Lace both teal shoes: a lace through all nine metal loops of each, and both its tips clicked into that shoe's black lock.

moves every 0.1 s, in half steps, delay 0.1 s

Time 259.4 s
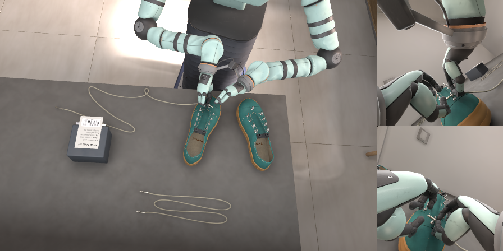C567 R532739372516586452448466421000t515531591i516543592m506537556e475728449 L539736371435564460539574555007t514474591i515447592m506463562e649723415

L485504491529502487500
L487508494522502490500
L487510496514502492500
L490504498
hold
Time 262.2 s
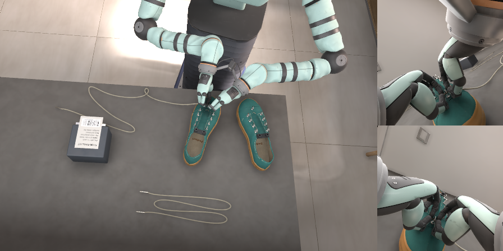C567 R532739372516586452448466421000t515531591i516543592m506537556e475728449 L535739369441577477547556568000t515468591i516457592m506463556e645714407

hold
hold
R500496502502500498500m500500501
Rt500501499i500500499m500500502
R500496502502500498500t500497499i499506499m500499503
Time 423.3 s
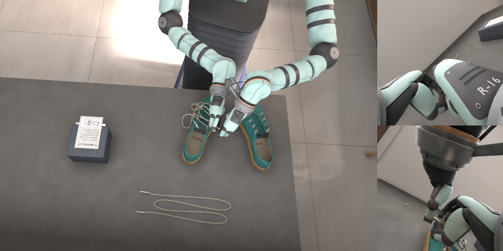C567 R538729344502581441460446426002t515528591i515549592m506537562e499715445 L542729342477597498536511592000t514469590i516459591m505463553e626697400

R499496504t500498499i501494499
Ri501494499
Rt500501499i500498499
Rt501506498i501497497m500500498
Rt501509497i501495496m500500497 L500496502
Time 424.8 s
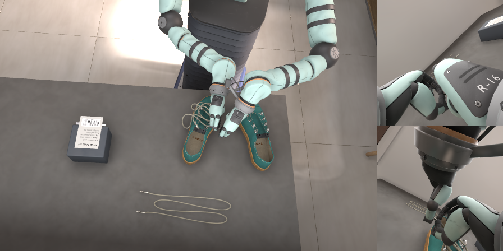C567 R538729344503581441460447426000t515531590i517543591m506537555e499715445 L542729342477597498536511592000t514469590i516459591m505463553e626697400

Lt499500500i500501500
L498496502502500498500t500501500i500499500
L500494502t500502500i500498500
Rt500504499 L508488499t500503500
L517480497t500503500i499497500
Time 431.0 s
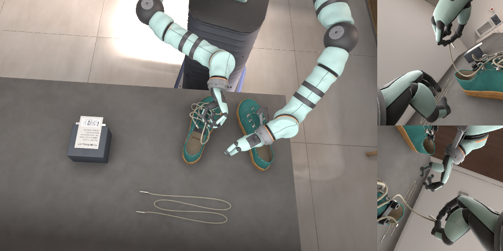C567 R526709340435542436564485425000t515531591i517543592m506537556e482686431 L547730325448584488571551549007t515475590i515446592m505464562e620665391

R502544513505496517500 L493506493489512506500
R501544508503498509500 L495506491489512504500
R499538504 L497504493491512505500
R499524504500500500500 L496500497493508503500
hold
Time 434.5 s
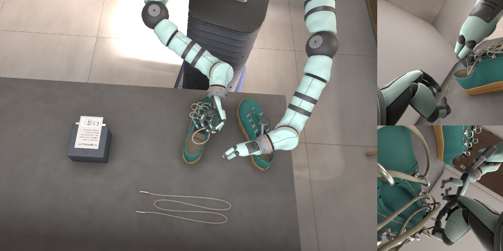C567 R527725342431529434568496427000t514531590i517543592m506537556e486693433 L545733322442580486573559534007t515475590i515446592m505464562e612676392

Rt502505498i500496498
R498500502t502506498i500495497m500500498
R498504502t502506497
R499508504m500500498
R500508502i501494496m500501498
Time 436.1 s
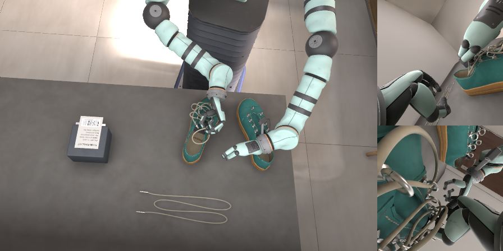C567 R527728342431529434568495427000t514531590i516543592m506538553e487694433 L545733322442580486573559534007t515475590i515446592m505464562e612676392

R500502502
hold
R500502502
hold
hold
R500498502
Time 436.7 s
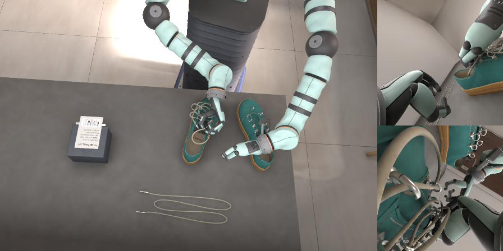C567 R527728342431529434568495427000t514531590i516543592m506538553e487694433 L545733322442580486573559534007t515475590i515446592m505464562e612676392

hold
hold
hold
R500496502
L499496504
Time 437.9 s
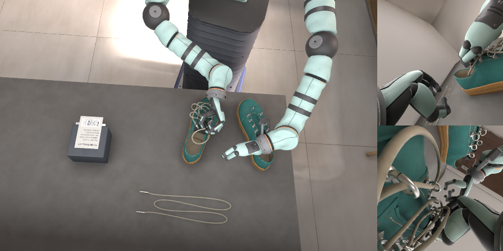C567 R527728342431529434568496427000t515531590i516543592m506538553e487694433 L545733322442580486573559534007t515475590i515446592m505464562e612676392

Rt501503499i501497498
Rt499499500i499500500
Rt499499499i498501500
Rt500498499i499502500
Rt500497500i499504500
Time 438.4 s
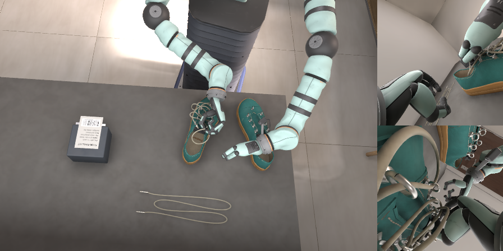C567 R527728342431529434568495427000t515530590i517543592m506538553e487694433 L545733322442580486573559534007t515475590i515446592m505464562e612676392

Rt500494500i499508500m500500501
Rt499494502i498510500m500499504
Rt500494502i499507500m500500505
Rt500497500i499503500m499500505
R499496504t500501499m499500505
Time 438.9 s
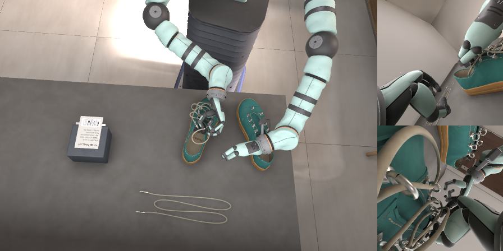C567 R527728342431529434568496427010t514523591i515553592m506538557e487694433 L545733321442580486573559534007t515475590i515446592m505464562e613676392

R510490514t500503499m500499504 L504486515504492501500
R520482524m500500502 L509472528508484499500
R522460524m500500501 L516462539511476498500
R517440521m500500501 L517456545513472498500
R510446514 L513460541512478500500
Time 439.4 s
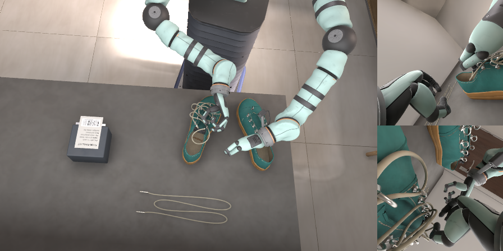C567 R531722346431529434568496427007t514525590i515554592m505537561e486694433 L548727327444581483568556548007t515475590i515446592m505464562e630665393

R503464507 L509470532510484500500
R499474504 L501480531510486500500
R499478504498500498500e497488495 L499480532508488499500
R492482509499502492500 L508468538510484500500
R484486513500506486500 L520456540511476498500
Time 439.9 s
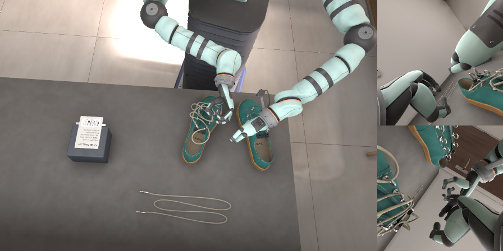C567 R532714347431530434568494427007t514526590i515554592m505537562e484691433 L550720335448584483559550563007t515475590i515446592m505464562e646682401

R475488516501508480500 L522450540511470498500
R471488517502508474500 L515450543512468500500
R464488518501508472500 L513452545514468500500
R462490520501510468500 L513452545514470498500
R462488522501510468500e466510519 L511458540513474498500
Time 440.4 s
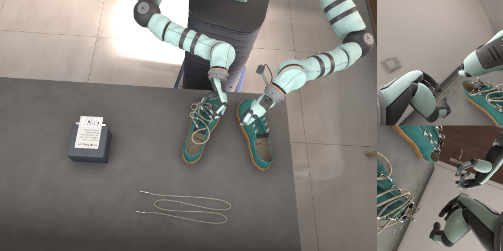C567 R526712351435544439561483423007t514526590i515554592m505537562e478694436 L556709345454586480541541581007t515475590i515446592m505464562e652689406

R464488522501510468500 L509466532510478500500
R462488522503510468500 L505476521506486499500
R460488522503510468500
R462488520501510468500 L497496504500500500500
R462488520501510468500
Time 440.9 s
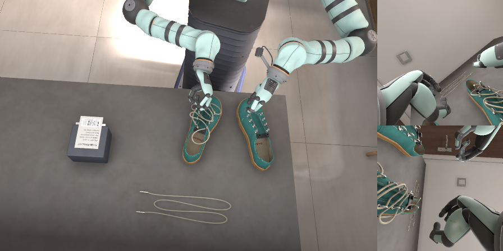C567 R515710357448567446544467417007t514526590i515554592m505537562e467699444 L559703352458588479528534590007t515475590i515446592m505464562e653686406

R462488522501510468500
R460488522504512466500e471508526
R462488522504512466500e471506526
R462488522501510468500
R460490522501510468500
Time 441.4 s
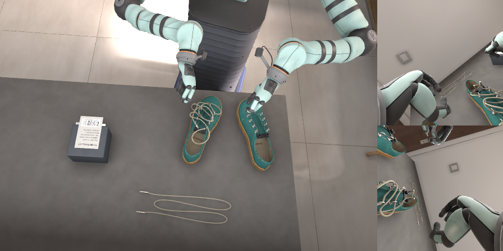C567 R505708363467582452523458412007t514526590i515554592m505537562e459702452 L558703352458588480528534590007t515475590i515446592m505464562e653686406

R462490522503510468500
R460490522503510468500
R460490522501510468500
R462490522501510468500
R462490522503510468500
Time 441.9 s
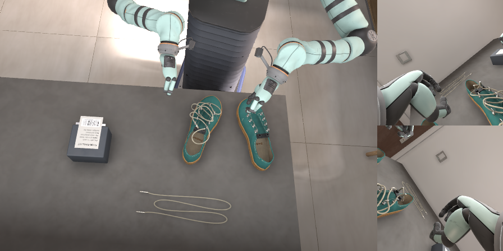C567 R495706368490589456501456410007t514526590i515554592m505537562e452705461 L558703352458588480528534590007t515475590i515446592m505464562e653686406

R462490522503510468500
R462490522501510468500
R464492520501510470500
R469492517503508472500
R473492516502508476500
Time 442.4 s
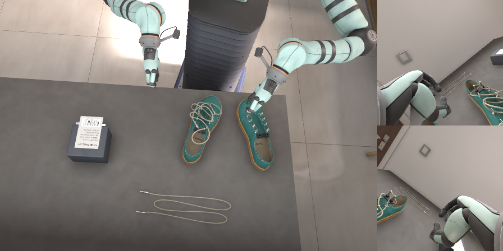C567 R486704374514590458480461410007t514526590i515554592m505537562e447707470 L558703352458588480528534590007t515475590i515446592m505464562e653686406

R475494514501506480500
R484494509502504488500
R495496505501502496500
hold
hold
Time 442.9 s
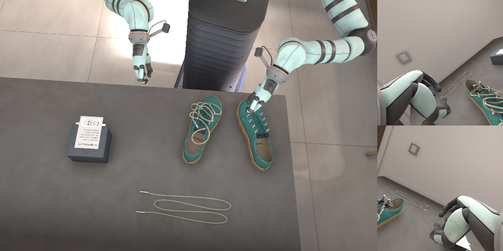C567 R481704376523588459472466410007t514526590i515554592m505537562e445707473 L558703352458588479528534590007t515475590i515446592m505464562e653686406

hold
R500496502
hold
L500498500
hold
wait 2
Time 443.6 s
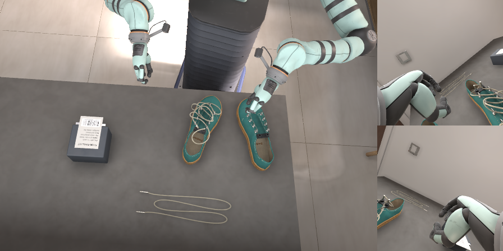C567 R481704376523588459472466410007t514526590i515554592m505537562e445707473 L558703352458588480528534590007t515475590i515446592m505464562e653686406

B500498505
B501494516
B503490531
B504485544
B505481555
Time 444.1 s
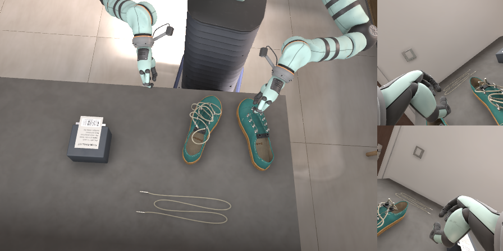C567 R489703369527588461480465408007t514526590i515554592m505537562e444707463 L567703352460588476520534592007t515475590i515446592m505464562e656686414

B506479563
B507477569
B507476572
B507476571
B506478565
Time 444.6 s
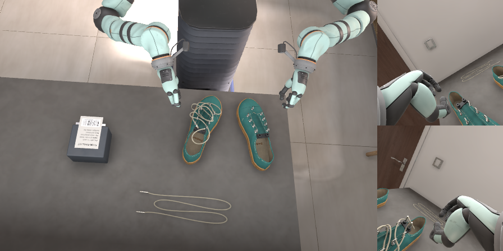C567 R511704354536588469504466406007t514526590i515554592m505537562e444707433 L591703358467588466496534594007t515475590i515446592m505464562e662686441

B505480558
B505484548
B504488536
B502493522
hold
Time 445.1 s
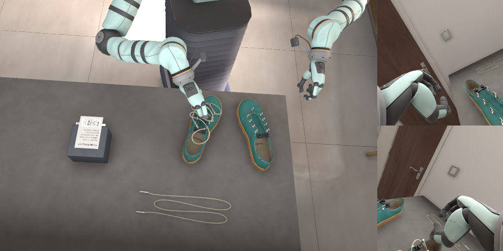C567 R526704347540588475519466408007t514526590i515554592m505537562e448707416 L605703364473588462481534592007t515475590i515446592m505464562e662686456

hold
hold
hold
hold
hold
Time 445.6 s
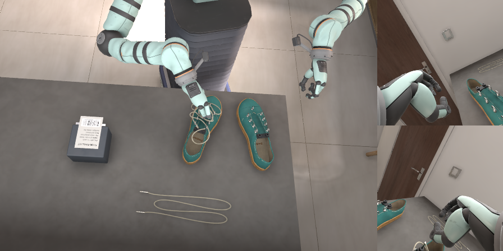C567 R528704347540588475520465408007t514526590i515554592m505537562e448707414 L606703364473588461480534592007t515475590i515446592m505464562e662686458

R500494502 L500494502
Re501504492 Le501504494
Re500510486 Le504510490
Re501516482 L500496502e506514489
R498494502e502518478 Le506514487
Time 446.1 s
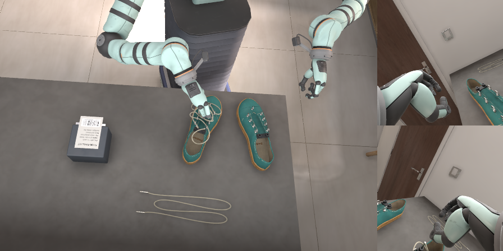C567 R527704348540588475520466408007t514526590i515554592m505537562e448709412 L606703364473588461480534592007t515475590i515446592m505464562e663688456

Re500518474 Le509516485
Re501520472 Le509518483
R500494502e503518470 Le509518483
Re503518472 Le507516483
R500496502e502516474 L500496502e507516485
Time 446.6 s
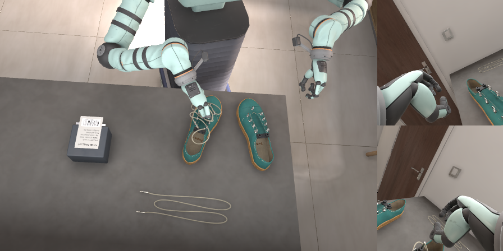C567 R527703347540588475519465408007t514526590i515554592m505537562e448714405 L606703364473588461480534592007t515475590i515446592m505464562e665693452

Re502514476 Le505516485
R499498504e501512482 L499498504e504514489
R500498502e502508488 Le502510490
hold
hold
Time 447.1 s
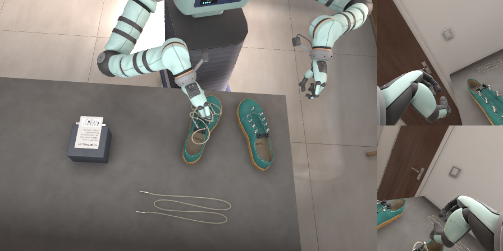C567 R527703347540588475519465408007t514526590i515554592m505537562e448716401 L606703364473588461480534592007t515475590i515446592m505464562e667695450

R499498504 L500498502
hold
hold
R486510487502502500500 L481500491
R470520475504504501500 L463498479
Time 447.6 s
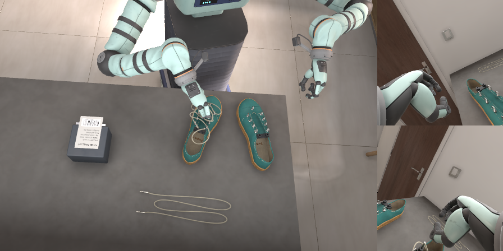C567 R527704347540588475519466408007t514526590i515554592m505537562e448716401 L606703364473588461480534592007t515475590i515446592m505464562e667695450

R451530455508508501500 L457498477
R435534440510510502500 L461498479
R428532435510510502500 L476498488
R426524433510512502500
R425516430510512502500
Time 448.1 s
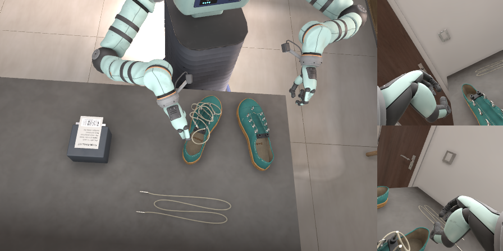C567 R509713330537591481511475404007t514526590i515554592m505537562e443717405 L597703359473588462480534592007t515475590i515446592m505464562e660697440

R423508428510512502500e506486487
R423504426510512502500
R423508426511514504500
R425518430511514504500
R430536435511514504500
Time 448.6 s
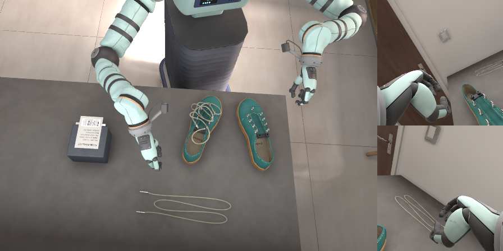C567 R488717310534593488501487401007t514526590i515554592m505537562e445711400 L597703359473588461480534592007t515475590i515446592m505464562e660697440

R442558446512514502500
R455578456512514502500
R469588468510514504500
R479590480508512503500
R488572490506508503500
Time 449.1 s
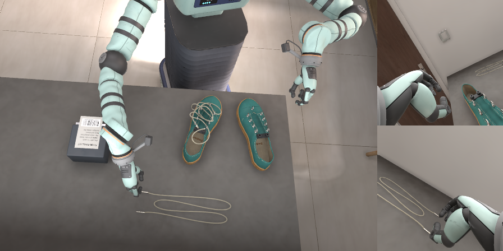C567 R476739298532595495489498401007t514526590i515554592m505537562e453712396 L597703359473588461480534592007t515475590i515446592m505464562e660697441

R493548495504506503500
R498522500502504502500
R502504502
hold
hold
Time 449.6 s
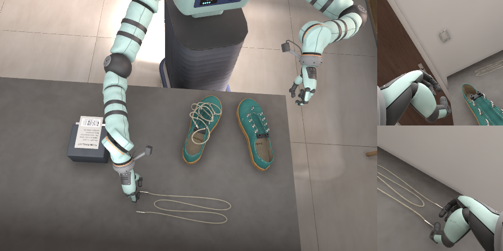C567 R475746297531595496487500401007t514526590i515554592m505537562e455713396 L597703359473588461480534592007t515475590i515446592m505464562e660697441

hold
hold
L502496502
R503496505 L504496503
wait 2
R502496502
hold
R506500503
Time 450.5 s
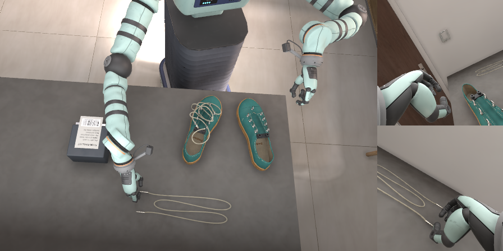C567 R475746297531595496487500401007t514526590i515554592m505537562e455713396 L597703359473588461480534592007t515475590i515446592m505464562e660697441

R512510500
R519518497500498500500
R521520495
R517514497
hold
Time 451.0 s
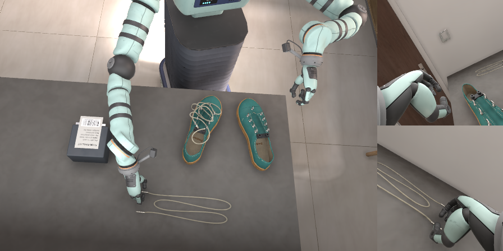C567 R479750296531595496488500401007t514526590i515554592m505537562e458714394 L597703359473588461480534592007t515475590i515446592m505464562e660697441

L499498504
R499496504
hold
R499498504
R501502504
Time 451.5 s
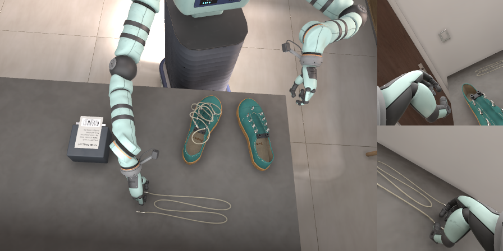C567 R480752296531595496488500401007t514526590i515554592m505537562e459714394 L597703359473588461480534592007t515475590i515446592m505464562e661697441

R501506506500498500500
R499508506
R499508504
R501508504
R501508504
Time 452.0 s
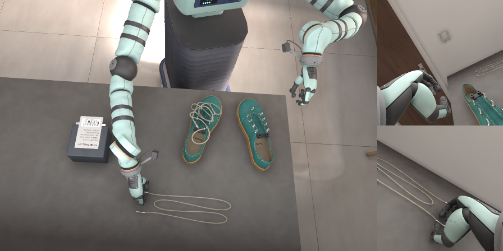C567 R480754296531595496488500401007t514526590i515553591m505537562e460715394 L597703359473588461480534592007t515475590i515446592m505464562e661697441

R502496502
hold
hold
hold
hold
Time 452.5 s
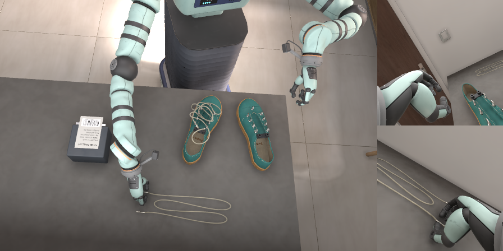C567 R480754296531595497488500401006t514526590i515553591m505537562e460715394 L597703359473588462480534592007t515475590i515446592m505464562e661697441

hold
Rt500501500i500498500
Rt500504500i500495500
hold
Ri500495500
R501498504t500502500i501495500
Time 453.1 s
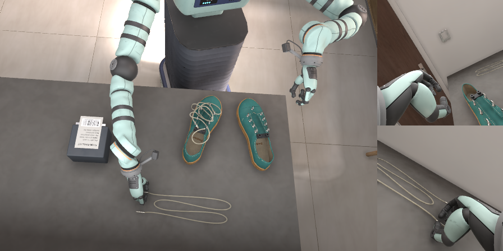C567 R480754296531595497488500401002t515528590i515550592m505537562e460715394 L597703359473588461480534592007t515475590i515446592m505464562e661697441

Rt500502500i501495500
Rt500503501i501495500
hold
Rt500504500
Rt500501499i500498498
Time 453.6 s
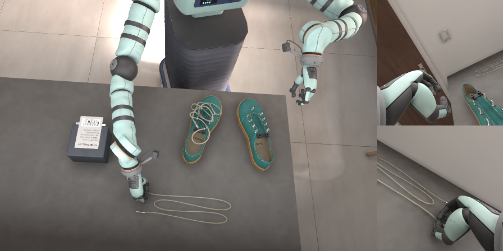C567 R480754296531595497488500401000t515532591i516544592m505537562e460715394 L597703359473588461480534592007t515475590i515446592m505464562e660697441

Rt500503498i500495497m500500498
Rm500500497
hold
Ri501496498m500500497
hold
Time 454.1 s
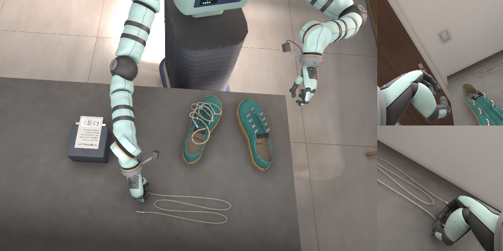C567 R480754296531595497488500401000t515531590i516543592m505537559e460715394 L597703359473588461480534592007t515475590i515446592m505464562e660697441

hold
R501490506m500500497
R501482508
R501478506t500503499i500497498
R501478506m500500501
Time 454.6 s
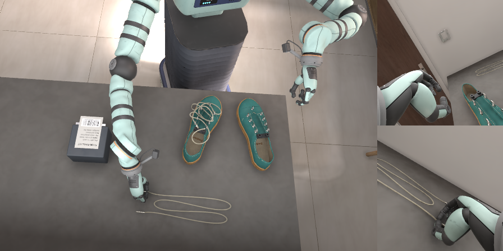C567 R480752297531595497488500401000t515531590i516543592m505537555e458715395 L597703359473588461480534592007t515475590i515446592m505464562e661697441

R501484506
hold
hold
R502492502 L500496502
R501480504e511486498 L499484504e496494501
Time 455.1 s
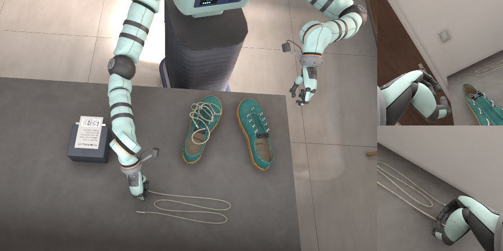C567 R480750297531595497488500401000t514531590i516543592m506537556e458715395 L597703359473588461480534592007t515475590i515446592m505464562e660697441

R499462504498500500500e518464501 L499464506498500500500e491478505
R499448506e526446500 L499448508e488464508
R501442506e531438499 L501444506e486460508
R501448506e531438499 L501450504e487464506
R502458502e531438499 L500458500e487466506
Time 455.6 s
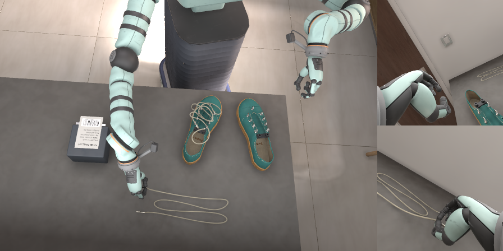C567 R480737297531595496489499401000t514531590i516543592m506537556e463702396 L597690360473588461480535592007t515475590i515446592m505464562e658688443

R502466500e531436497 L500464498e489470506
R502472502e533434497 L500470498e486474508
R501480504500500502500e535432496 L502482500e488482508
R501494506502500502500e525458494 L502494502500500500500e491498505
R501500506e513488496 L500500502
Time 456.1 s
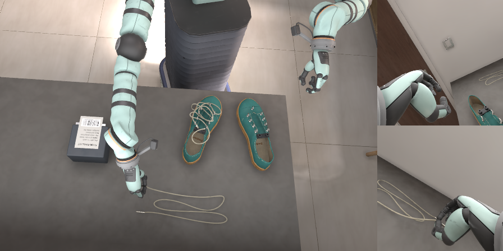C567 R480732297531595497489500401000t514531590i516543592m506537556e470686395 L597684359473588461480535592007t515475590i515446592m505464562e656682445

Re505500497
L500494500500500500500
hold
hold
hold
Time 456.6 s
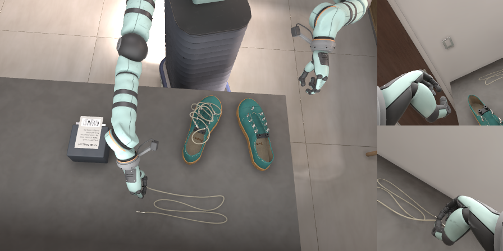C567 R480732297530595497489500401000t514531590i516543592m506537557e470687395 L597685359473588461480534592007t515475590i515446592m505464562e656682445

hold
hold
R509476506494498501500
R519452509488496500500
R528428515482494501500
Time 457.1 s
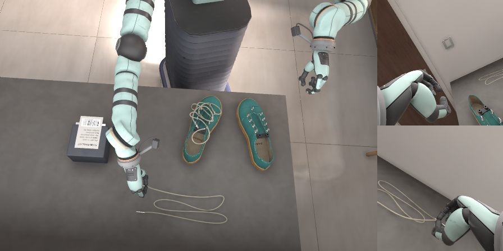C567 R482728297530595493490496401000t514531590i516543592m506537557e467691397 L597685359473588461480534592007t515475590i515446592m505464562e656682445

R538410517477492502500
R544402516475490502500
R546400516476490500500 L502498502
R544398514476490500500i501496498
R544398514475488502500t501504498m500500499
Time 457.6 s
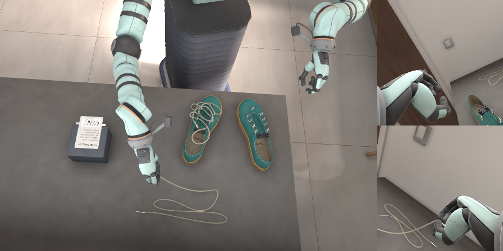C567 R493702300529592474498473404000t514531590i516543592m506537557e464696400 L598685359473588461480534592007t515475590i515446592m505464562e656682445

R546400516476488500500
R546400516476490500500
R548400516478492498500m500500499
R550404517480492499500t500503499
R552406517482490499500
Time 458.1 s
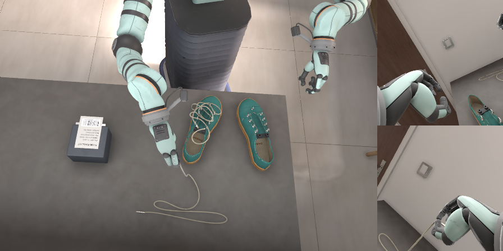C567 R506675303532585457507453412000t515531590i516543592m506537555e466691397 L597685359473588461480534592007t515475590i515446592m505464562e656682445

R554406519482490497500i500497498m500500501
R555406520482492497500
R555408520484494497500m500500502
R557410522487494496500
R559410522489492496500
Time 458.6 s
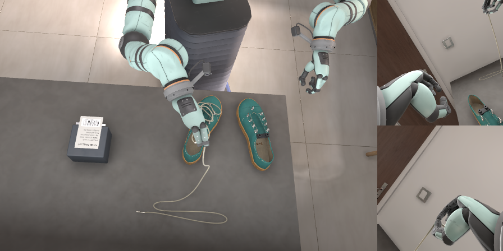C567 R522650307537577448512440421000t514531591i516543592m506537557e474682393 L598685359473588461480534592007t515475590i515446592m505464562e656682445

R559412522489492494500
R559412522489494494500
R561412523491494494500
R561412523491494494500
R561414525489494494500
